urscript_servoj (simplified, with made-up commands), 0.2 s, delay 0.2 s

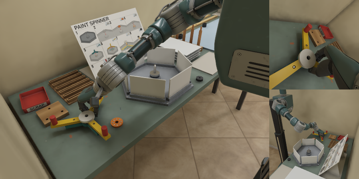R joints 60 22 -101 94 18 -62 76, 519 52 23, 5 -7 -100, 95 32 3, 20, tips 16 32 127, 22 67 127, 3 67 128, -11 43 55, -21 52 105. Torso joints 859. Base. Camera 58 377 529, 48 -64 -60, -82 -57 -5
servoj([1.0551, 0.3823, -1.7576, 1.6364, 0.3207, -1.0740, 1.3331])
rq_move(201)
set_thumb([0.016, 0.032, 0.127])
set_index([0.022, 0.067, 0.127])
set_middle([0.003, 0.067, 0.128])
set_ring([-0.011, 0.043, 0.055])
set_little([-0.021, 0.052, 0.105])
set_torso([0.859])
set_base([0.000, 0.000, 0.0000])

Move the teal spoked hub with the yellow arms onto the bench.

servoj([1.0383, 0.3719, -1.7776, 1.5969, 0.2930, -1.0370, 1.3577])
rq_move(241)
set_thumb([0.019, 0.060, 0.117])
set_index([0.021, 0.052, 0.124])
set_middle([0.004, 0.055, 0.123])
set_little([-0.020, 0.055, 0.106])
set_base([0.000, 0.000, 0.0001])
